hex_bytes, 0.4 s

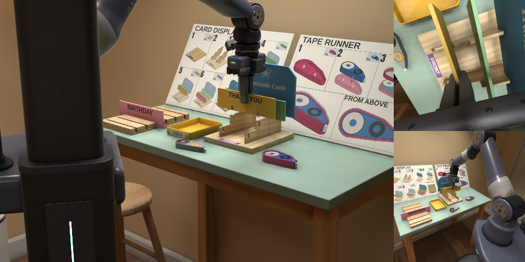R 131 391 1635, 0 100 0, 69 0 73, 4. Base. Camera 514, 0 28 96, 100 1 0

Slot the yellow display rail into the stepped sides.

7EF7FE8D0800800800FFC800800800
